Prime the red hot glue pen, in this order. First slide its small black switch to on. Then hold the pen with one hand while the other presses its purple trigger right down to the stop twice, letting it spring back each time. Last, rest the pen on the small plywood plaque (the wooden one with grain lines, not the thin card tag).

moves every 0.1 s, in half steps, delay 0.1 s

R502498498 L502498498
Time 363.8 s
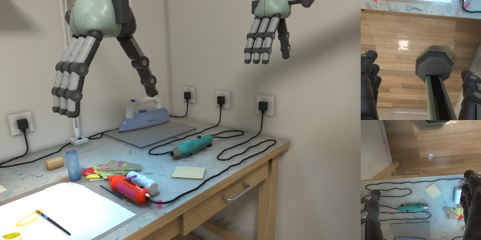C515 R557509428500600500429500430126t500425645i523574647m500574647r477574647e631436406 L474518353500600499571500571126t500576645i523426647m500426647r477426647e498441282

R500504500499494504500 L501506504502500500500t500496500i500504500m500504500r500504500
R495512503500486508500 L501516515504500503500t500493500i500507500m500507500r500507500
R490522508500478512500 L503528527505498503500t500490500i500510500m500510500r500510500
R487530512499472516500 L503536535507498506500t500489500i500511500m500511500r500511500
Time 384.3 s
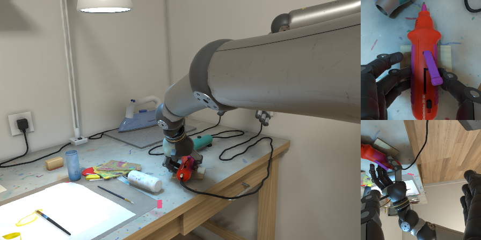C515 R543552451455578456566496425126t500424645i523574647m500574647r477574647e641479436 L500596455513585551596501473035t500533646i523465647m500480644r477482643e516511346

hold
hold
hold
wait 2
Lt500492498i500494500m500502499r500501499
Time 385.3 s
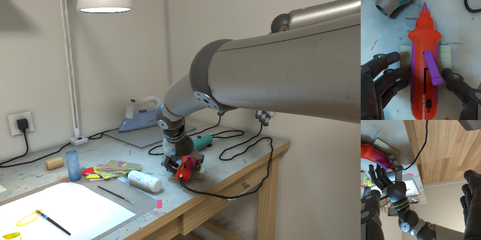C515 R543553451455578456566496425126t500424645i523574647m500574647r477574647e641479436 L500596455514585551596501473060t500548645i523460647m500470645r477472644e516511346

Lt500494500m500489501r500488501
Lt500487501m500494501r500492502
Lt500488501m500498501r500497502
Lm500500501
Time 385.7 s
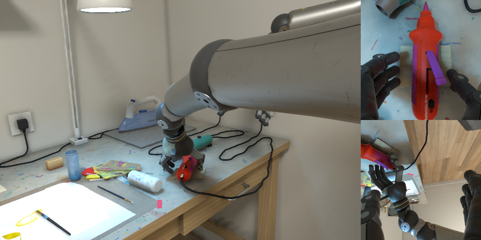C515 R543553451455578456566496425126t500424645i523574647m500574647r477574647e641479436 L500596455514585551596501473072t500549645i523459647m500459646r477459645e516511346

hold
hold
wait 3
L502496492
L502496490
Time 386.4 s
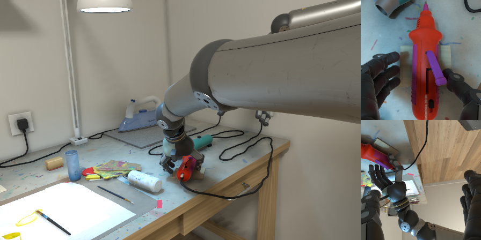C515 R543553451455578456566496425126t500424645i523574647m500574647r477574647e641479436 L500596455514585551596501473067t500543645i523459647m500459646r477459646e516511346

hold
hold
hold
L502490492
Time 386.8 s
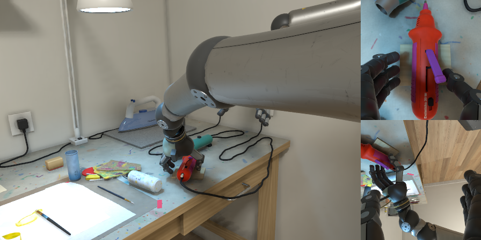C515 R543553451455578456566496425126t500424645i523574647m500574647r477574647e641479436 L500595455513585551596501473067t500543645i523459647m500459646r477459646e515510346

L498482487
L497474483
L498472481
L496468481
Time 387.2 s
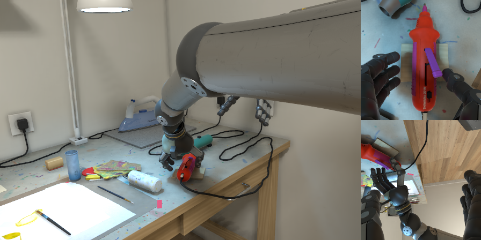C515 R543553451455578456566496425126t500424645i523574647m500574647r477574647e641479436 L499592453513585551596501473067t500543645i523459647m500459646r477459646e512505344

L496462479
L494446470
L491432464500502500500
L489424461
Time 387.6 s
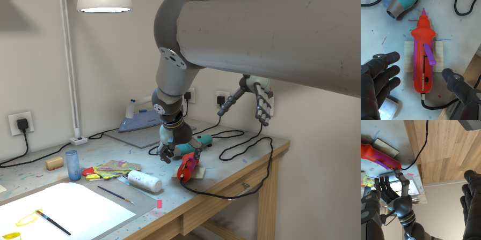C515 R543553451455578456566495425126t500424645i523574647m500574647r477574647e641479436 L498582448513585551596501473067t500543645i523459647m500459646r477459646e506495339

L492426460
L493436466
L495452476
R500498498 L497472485
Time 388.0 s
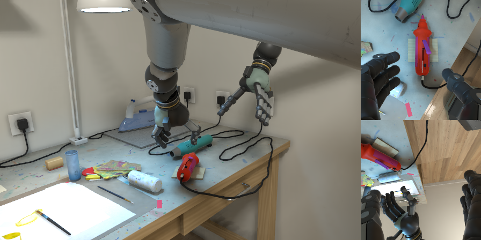C515 R543552451455578456566496425126t500424645i523574647m500574647r477574647e641479436 L496567441513585551596502472067t500543645i523459647m500459646r477459646e499481331

hold
hold
hold
hold
hold
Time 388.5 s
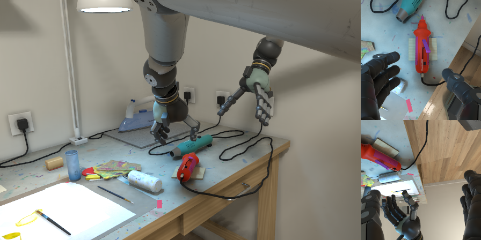C515 R543553451455578456566496425126t500424645i523574647m500574647r477574647e641479436 L496565440514585551596501472067t500543645i523459647m500459646r477459646e499479329

L498498500
hold
hold
L501498496
hold
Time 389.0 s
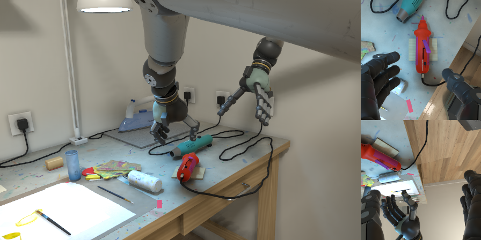C515 R543553451455578456566496425126t500424645i523574647m500574647r477574647e641479436 L496565440514585551596501472067t500543645i523459647m500459646r477459646e499479329

hold
hold
hold
hold
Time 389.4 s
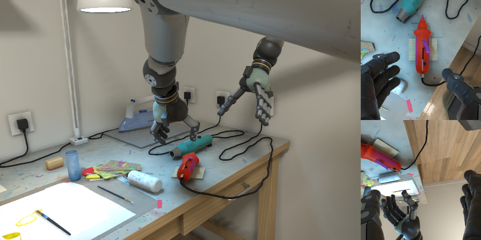C515 R543552451455578456566496425126t500424645i523574647m500574647r477574647e641479436 L496565440514585551596501472067t500543645i523459647m500459646r477459646e499479329

hold
hold
hold
hold
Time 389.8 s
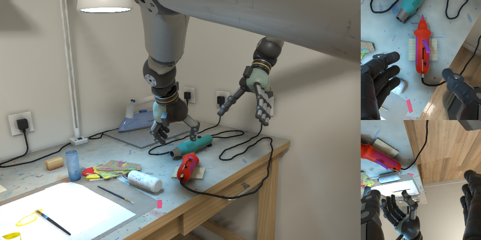C515 R543553451455578456566496425126t500424645i523574647m500574647r477574647e641479436 L496565440514585551596501472067t500543645i523459647m500459646r477459646e499479329

done
